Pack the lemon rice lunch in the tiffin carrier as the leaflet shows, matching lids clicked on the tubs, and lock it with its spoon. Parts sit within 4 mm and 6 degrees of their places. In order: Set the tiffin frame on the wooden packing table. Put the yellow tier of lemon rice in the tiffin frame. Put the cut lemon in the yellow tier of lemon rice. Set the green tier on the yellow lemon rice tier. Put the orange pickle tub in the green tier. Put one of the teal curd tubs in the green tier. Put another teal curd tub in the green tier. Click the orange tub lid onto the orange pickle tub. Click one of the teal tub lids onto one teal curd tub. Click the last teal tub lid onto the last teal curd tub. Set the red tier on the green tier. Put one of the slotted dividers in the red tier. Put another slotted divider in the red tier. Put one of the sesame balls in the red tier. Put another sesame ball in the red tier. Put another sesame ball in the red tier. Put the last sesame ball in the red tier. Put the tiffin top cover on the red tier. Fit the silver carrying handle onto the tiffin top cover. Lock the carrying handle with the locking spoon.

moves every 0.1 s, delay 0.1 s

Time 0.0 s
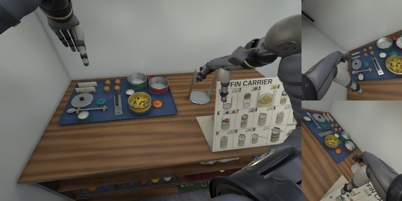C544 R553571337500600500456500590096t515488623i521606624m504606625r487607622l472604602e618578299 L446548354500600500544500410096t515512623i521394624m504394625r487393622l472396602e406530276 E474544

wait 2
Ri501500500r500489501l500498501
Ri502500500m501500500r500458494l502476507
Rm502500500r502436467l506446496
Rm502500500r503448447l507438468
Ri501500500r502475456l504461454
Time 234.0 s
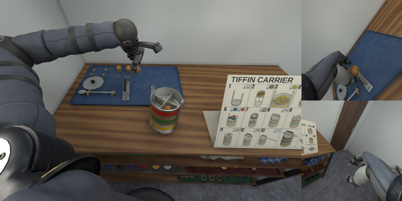C549 R640556197519594530585470543026t515526624i524567625m506567625r490540566l479539559e591589144 L486587376484599505475501403020t515478625i514430626m507456566r490459559l479459554e408546331 E530549

L523475459499492501500
L523477458499492501500
L524480457499492501500e534479513
L525483455499492500500e536469509
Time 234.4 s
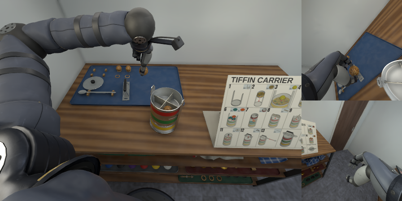C549 R640556197519594530585470543026t515526624i524567625m506567625r490540566l479539559e591590143 L496577358483599503486501401020t515478625i514430626m507456566r490459559l479459554e418541336 E530549

L524490455499492500500e538459503
L523499456499492501500e539457499
L520511463499493501500e537464497
L514522474499495500500e530474496
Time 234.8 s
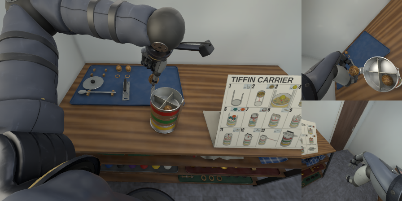C549 R640555197519594530585470543026t515526624i524567625m506567625r490540566l479539559e591589144 L506574340482598501498501400020t515478625i514430626m507456566r490459559l479459554e434525338 E530549

L508527485499497500500e520483497
L503524494e513489497
L500515498e506493498
L500506499e501496499
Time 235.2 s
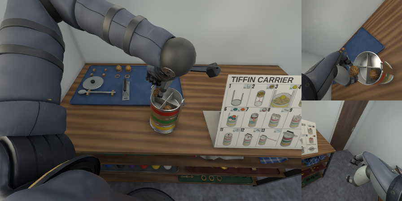C549 R640555197519594530585470543026t515526624i524567625m506567625r490540566l479539559e591589143 L509584334482598500502500400020t515478625i514430626m507456566r490459559l479459554e444516336 E530549

hold
Lt499493498i502508498r499499500
hold
hold
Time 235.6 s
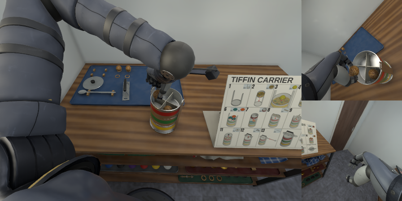C549 R640556197519594530585470543026t515526624i524567625m506567625r490540566l479539559e591589144 L509585334482598500502500400020t514478624i515430626m507456566r490459559l479459554e445516336 E530549

hold
hold
L500505501
L500511501t501492499i500507499
